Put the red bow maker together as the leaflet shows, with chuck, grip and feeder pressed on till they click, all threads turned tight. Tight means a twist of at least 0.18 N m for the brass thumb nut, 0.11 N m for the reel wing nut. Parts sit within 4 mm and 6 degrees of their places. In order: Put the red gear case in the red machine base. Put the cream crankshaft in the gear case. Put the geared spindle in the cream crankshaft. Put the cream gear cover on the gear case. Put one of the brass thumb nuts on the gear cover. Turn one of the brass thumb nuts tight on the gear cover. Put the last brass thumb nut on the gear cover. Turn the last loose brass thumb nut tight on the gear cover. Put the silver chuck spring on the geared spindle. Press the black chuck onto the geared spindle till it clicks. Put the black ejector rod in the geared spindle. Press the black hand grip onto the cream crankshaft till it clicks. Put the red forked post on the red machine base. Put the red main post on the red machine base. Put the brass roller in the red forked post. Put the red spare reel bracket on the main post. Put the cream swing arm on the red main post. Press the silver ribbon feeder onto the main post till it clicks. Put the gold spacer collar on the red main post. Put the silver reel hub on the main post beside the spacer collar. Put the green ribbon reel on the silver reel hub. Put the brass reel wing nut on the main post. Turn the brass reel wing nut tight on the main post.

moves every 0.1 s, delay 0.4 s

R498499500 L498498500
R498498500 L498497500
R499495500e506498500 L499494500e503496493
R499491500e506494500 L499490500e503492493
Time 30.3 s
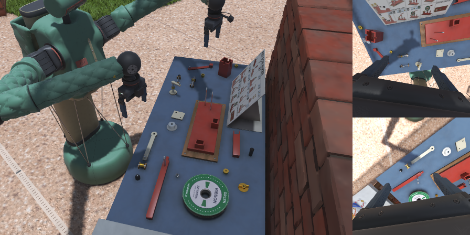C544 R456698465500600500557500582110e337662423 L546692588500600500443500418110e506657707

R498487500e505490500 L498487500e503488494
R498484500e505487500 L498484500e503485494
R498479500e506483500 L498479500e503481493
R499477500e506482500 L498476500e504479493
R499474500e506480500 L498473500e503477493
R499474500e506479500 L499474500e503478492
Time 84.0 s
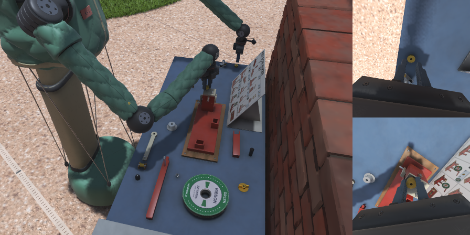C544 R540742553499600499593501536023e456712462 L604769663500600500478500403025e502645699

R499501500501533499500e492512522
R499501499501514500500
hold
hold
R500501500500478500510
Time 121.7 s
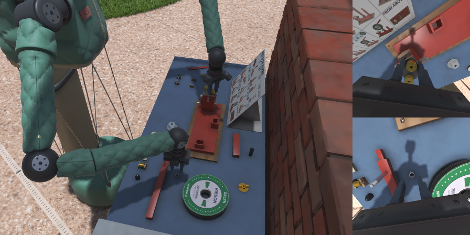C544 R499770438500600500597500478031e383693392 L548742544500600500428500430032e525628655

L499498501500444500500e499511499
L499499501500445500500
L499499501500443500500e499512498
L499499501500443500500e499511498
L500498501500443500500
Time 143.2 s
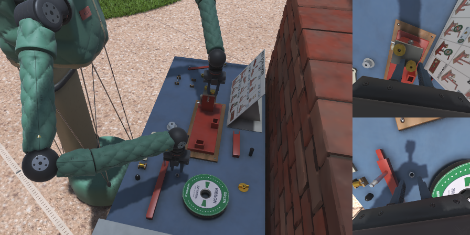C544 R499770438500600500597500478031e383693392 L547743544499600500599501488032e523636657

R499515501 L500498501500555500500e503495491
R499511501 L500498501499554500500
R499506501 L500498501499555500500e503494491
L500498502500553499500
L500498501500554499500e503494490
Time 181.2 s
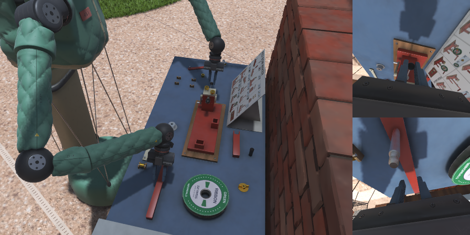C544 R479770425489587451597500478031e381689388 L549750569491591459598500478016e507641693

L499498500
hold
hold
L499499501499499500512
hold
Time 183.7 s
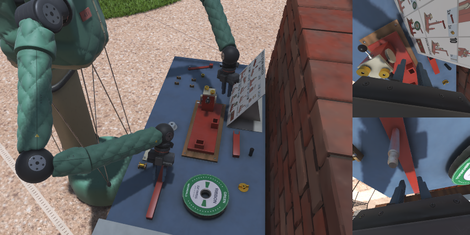C544 R479770425489587451598500478031e381689388 L567742533503598482558484420028e525633651

L515509453505516491500e500514436
L515509452505516491500e497515434
L515510451505517491500e493519434
L514511452505517492500e489521435
L514512454504516492500e486522436
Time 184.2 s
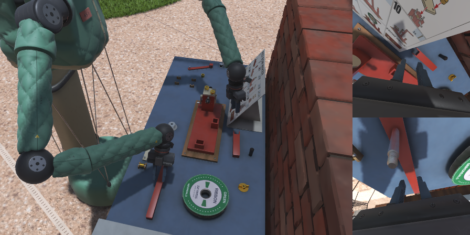C544 R479770425489587451598500478031e381689388 L576747508513599489530486406028e528635621

L513515455504516491500e482524436
L512517459505516490500
L511518463505517491500
L509519474504514493500
L508517488502508495500
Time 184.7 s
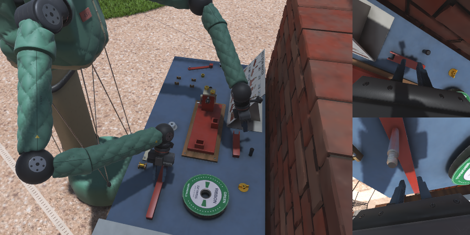C544 R479770425489587451598500478031e381689388 L583753484523597492501492400028e525640596

L505513498
L502506502
hold
hold
hold
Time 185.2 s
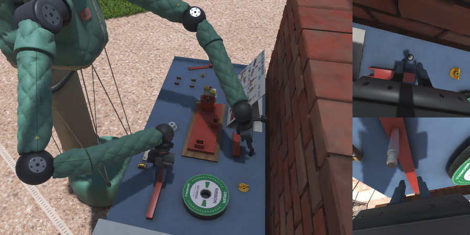C544 R479770425489587451598500478031e381689388 L589763470533594493478500402028e517651575

L501507502500501499514
L504516502
L505520502
L505516501
L504513501
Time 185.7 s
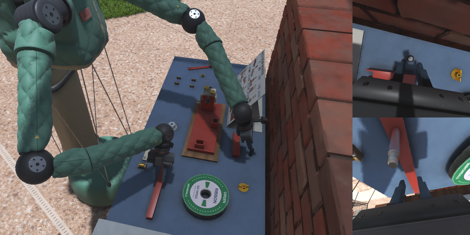C544 R479770425489587451598500478031e381689388 L589764470533594492478500402028e516653574

L502509501
hold
L499499502
Le489508482
hold
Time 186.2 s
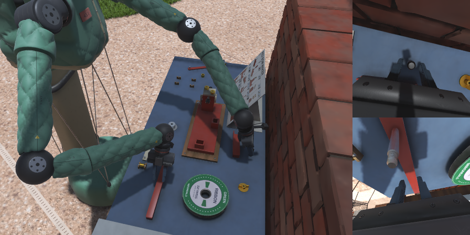C544 R479770425489587451598500478031e381689388 L592775470533594492477500403042e510663568

hold
L497497501500500500460
L498497502500500500460
L498497502500500500460
L498497502500500500461
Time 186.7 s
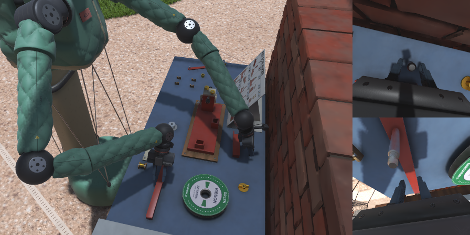C544 R479770425489587451598500478031e381689388 L593775470534594492477500403042e510662567

hold
hold
L498495501
L498486501
L497477503501502499500
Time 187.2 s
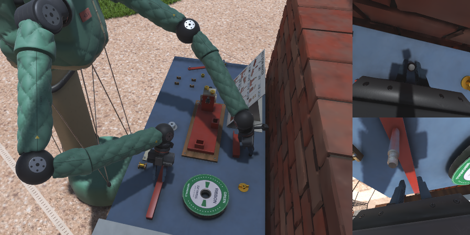C544 R479770425489587451598500478031e381689388 L592775470533594493477500403018e510662567

L493472507505506496500
L486473511510511494500
L480475514512513493500e508475503
L476478519513513493500
L473481522513513493500e508485511
L473484525513513494500e507491514
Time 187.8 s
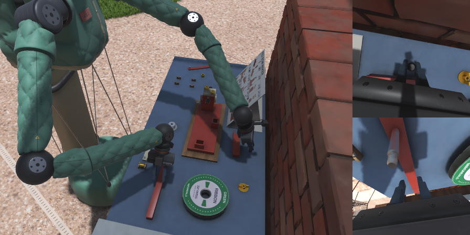C544 R479770425489587451598500478031e381689388 L591767471537593495472506404018e514655571

L473488526512513494500e506493514
L472488526512513493500e505497515
L470490526512513493500e504496513
L472491526512513493500e503499512
L471493527513513493500e503503514
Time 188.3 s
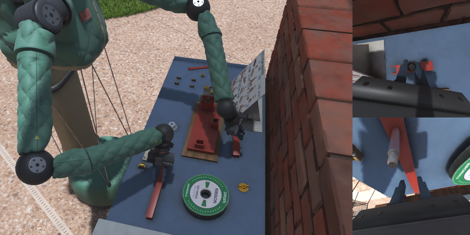C544 R479770425489587451598500478031e381689388 L577757482549587506451533420018e522638583

L470494527512513493500e503502512
L471494527512513493500e502506512
L472494527512513493500e502505514
L471497528513513493500e501513515
L472498527512513493500e501512515
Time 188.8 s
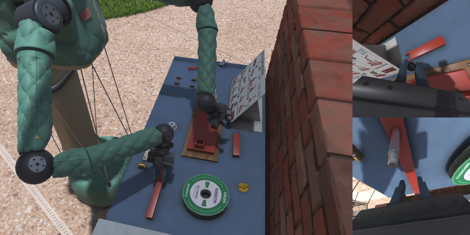C544 R479770425489587451598500478031e381690388 L561753496562578510439556443018e526635593

L473497526512513493500e500515515
L473498527512513493500e500514514
L472500527512513493500e499518515
L473499526512513493500e498523520
L473501526512513493500e498521520
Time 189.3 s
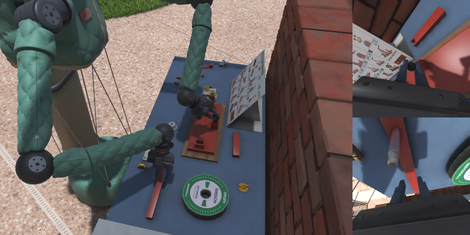C544 R479770425489587451598500478031e381689388 L547751510574567509437573473018e527638603

L474501527512513492500e498518519
L476502526512513492500e496522519
L476503526512513493500e495525524
L476503525512513493500e494526526
L477504525512513493500e493525527
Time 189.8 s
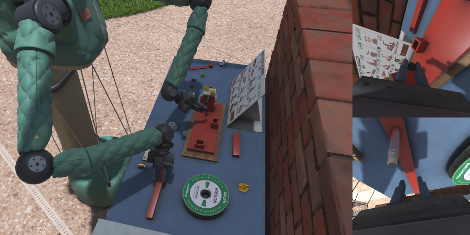C544 R479770425489587451598500478031e381689388 L533752523583555504445583505018e527646614

L478505524512513493500e492524528
L479505523511513492500e491523529
L479506524511514492500e490522530
L481507523512513493500e489521531
L483508522512513493500e488520532
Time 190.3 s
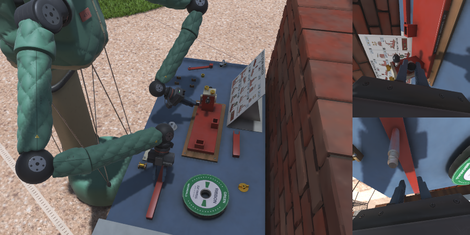C544 R479770425489587451598500478031e381689388 L522754535589545495459585533018e524656626

L485508521512513493500e487519533
L487508520511513493500e487516533
L489510519511514493500e486514533
L494511516512514492500e485513533
L499512514512514492500e485511533
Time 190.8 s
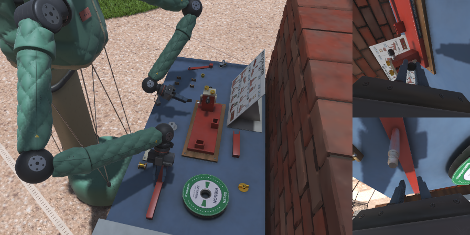C544 R479770425489587451598500478031e381689388 L511759547591535480483578561018e517669646

L506512509512513493500e487507530
L512511504511513494500e488505527
L517506500507509496500e488505522
L516502498503504498500e490506516
L510499498e494505508
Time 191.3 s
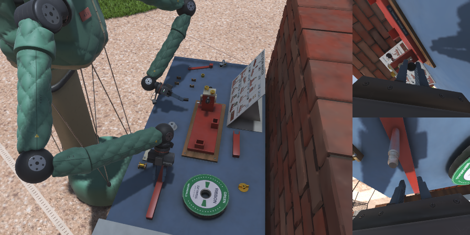C544 R479770425489587451598500478031e381689388 L510765555589529465510563577018e510676664

hold
hold
hold
L505499500e496503505
L511499499500501501500e491506511
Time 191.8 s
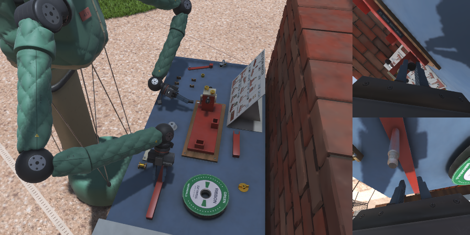C544 R479770425489587451598500478031e381689388 L516767554587528460519557580018e505678671

L511499499e494504508
L508498500
L506499500
L505499499
L503499499
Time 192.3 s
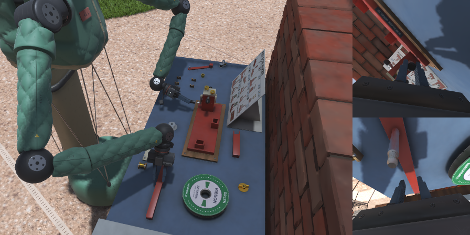C544 R479770425489587451598500478031e381689388 L519767553587529459518557580018e503680674

hold
hold
hold
L503498501
L508499499
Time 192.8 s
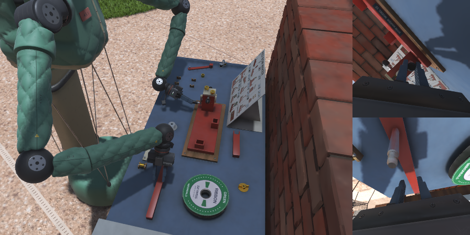C544 R479770425489587451598500478031e381689388 L522767553586529459519557580018e503679675

L510499499
L508499499
L509498499
L511498498
L514497498e505496493
L517497497e506495492
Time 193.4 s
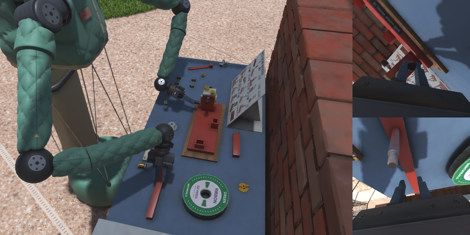C544 R479770425489587451598500478031e381689388 L525767552586529459519557580018e503679674

L518497497e505496493
Le504498494
hold
hold
hold
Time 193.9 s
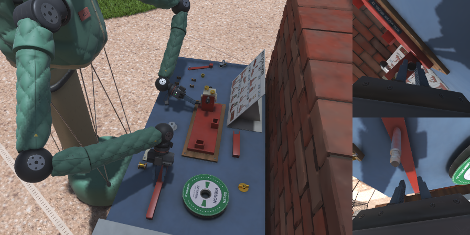C544 R479770425489587451598500478031e381689388 L526768552586531458519557580019e504678674

hold
hold
hold
hold
hold
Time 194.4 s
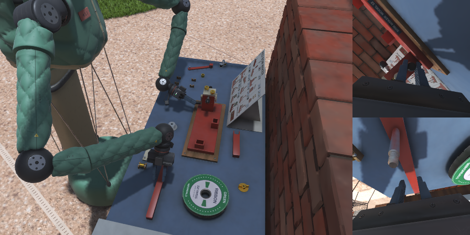C544 R479770425489587451598500478031e381689388 L527768552586531458519557580019e504678674

hold
hold
hold
L511496499
L505496500
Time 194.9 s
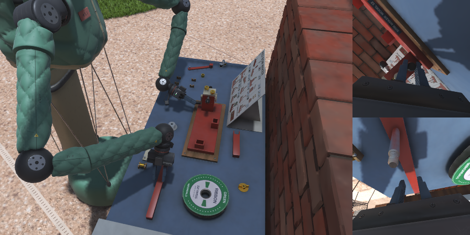C544 R479770425489587451598500478031e381689388 L527768552586531458519557580019e504678674

L498496501
L493496503
L492496503
hold
hold
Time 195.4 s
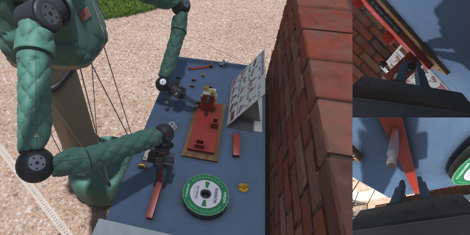C544 R479770425489587451598500478031e381689388 L527768552586530459518557580019e504678674

hold
hold
hold
hold
hold
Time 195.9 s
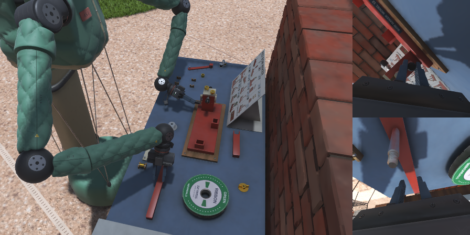C544 R479770425489587451598500478031e381689388 L525767552587530460518557580019e503679675

hold
hold
hold
hold
hold
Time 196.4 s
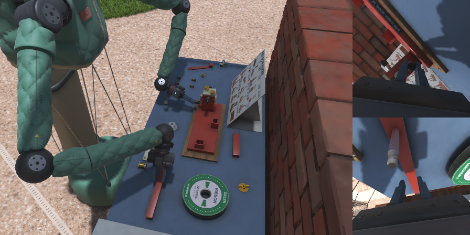C544 R479770425489587451598500478031e381689388 L525767552587530460518557580019e503679675

hold
hold
hold
hold
hold
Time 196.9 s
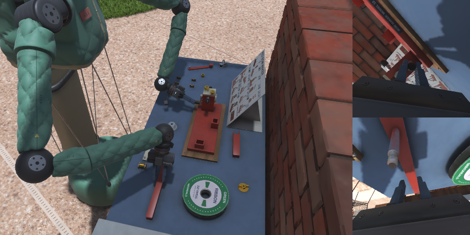C544 R479770425489587451598500478031e381689388 L525767552587530460518557580019e503679675

hold
L496499501500501499511
hold
hold
hold
hold
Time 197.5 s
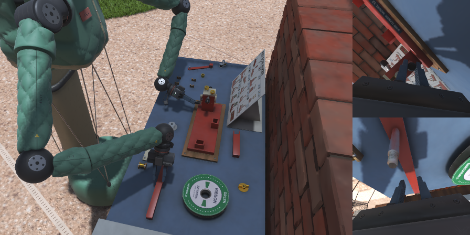C544 R479770425489587451598500478031e381689388 L525767552587530460518557580019e503679675

L494497504500500500500e502498499
L484494508e499499503
L477493504498498504500e498501503
L477496494496496509500
L485498481495494513500
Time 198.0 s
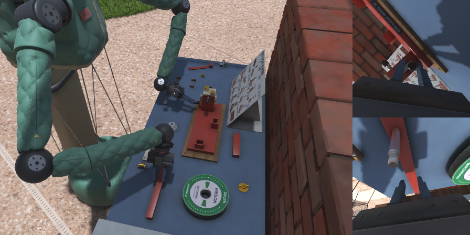C544 R479770425489587451598500478031e381689388 L524767552587529459519557580030e503679675

L495498471495493516500
L506496466494493517500e510502476
L512495466494493517500e512497476
L518494468494493518500e512495478
L520492469494493518500e511494480
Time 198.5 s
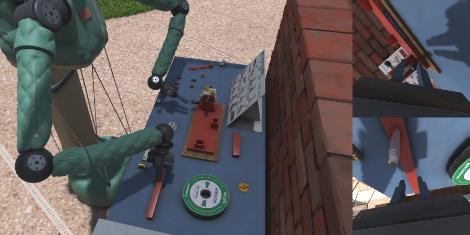C544 R479770425489587451598500478031e381689388 L515765549584540463505563578030e502681674

L522491471494493517500e511493481
L523490472493493517500e511492480
L524491475494493517500
L526490474494493518500
L527490476494493517500
